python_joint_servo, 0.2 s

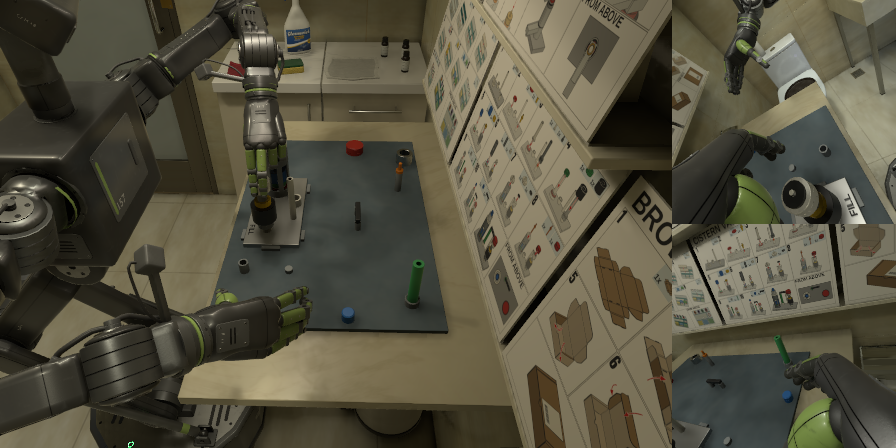R joints 74 98 -67 118 -48 41 -154, 401 -280 180, -1 82 -57, 100 1 -1, 96, tips 15 -12 123, 21 106 124, 4 106 125, -13 107 122, -28 104 102. L joints 118 42 -96 118 120 -54 -7, 348 28 175, -4 -1 -100, -15 99 0, 96, tips 15 12 123, 24 -105 124, 6 -106 126, -10 -40 66, -22 -39 59. Torso joints 342. Base. Camera 518 -675 674, -2 74 -67, 100 2 0
right.servo_j([1.285, 1.702, -1.167, 2.067, -0.842, 0.723, -2.694])
right.gripper.move(0.096)
right.move_thumb(0.015, -0.012, 0.123)
right.move_index(0.021, 0.106, 0.124)
right.move_middle(0.004, 0.106, 0.125)
right.move_ring(-0.013, 0.107, 0.122)
right.move_little(-0.028, 0.104, 0.102)
left.servo_j([2.058, 0.729, -1.682, 2.060, 2.103, -0.950, -0.125])
left.gripper.move(0.096)
left.move_thumb(0.015, 0.012, 0.123)
left.move_index(0.024, -0.105, 0.124)
left.move_middle(0.006, -0.106, 0.126)
left.move_ring(-0.010, -0.040, 0.066)
left.move_little(-0.022, -0.039, 0.059)
torso.move(0.342)
base.move(0.000, 0.000, 0.000)

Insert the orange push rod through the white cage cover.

right.servo_j([1.284, 1.703, -1.169, 2.067, -0.841, 0.721, -2.697])
left.servo_j([2.081, 0.728, -1.689, 2.044, 2.126, -0.959, -0.131])
left.move_thumb(0.015, 0.008, 0.124)
left.move_index(0.024, -0.103, 0.125)
left.move_middle(0.006, -0.104, 0.126)
left.move_little(-0.021, -0.039, 0.059)
torso.move(0.343)
